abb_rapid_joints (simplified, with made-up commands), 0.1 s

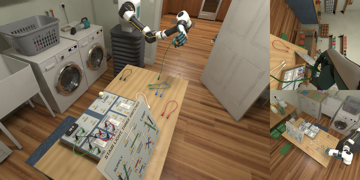R joints 58 16 68 -50 -98 -6, 516 -518 379, -46 -60 -66, 75 -66 7, 1, tips 19 35 106, 18 56 108, 6 46 63, -10 43 56, -22 42 50. Torso joints 445. Base. Camera 579 -1508 830, -24 70 -67, 94 34 3
MoveAbsJ [57.7,15.7,68.5,-49.6,-97.7,-6.5], v10, fine, tool0;
g_MoveTo 1.4;
Set_thumb [18.8,34.6,106.0];
Set_index [18.5,56.4,108.0];
Set_middle [6.0,45.5,62.8];
Set_ring [-10.3,43.3,55.7];
Set_little [-22.0,41.9,50.4];
Set_torso [445.5];
Set_base [0.0,0.0,0.0];

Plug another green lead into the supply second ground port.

MoveAbsJ [55.3,16.5,78.4,-39.7,-94.9,-15.6], v400, fine, tool0;
g_MoveTo 0.0;
Set_thumb [19.8,46.1,99.5];
Set_index [20.5,46.4,102.5];
Set_middle [6.0,45.5,62.9];
Set_ring [-10.6,42.7,55.5];
Set_little [-21.5,41.6,50.5];
Set_base [-0.1,-0.1,0.0];
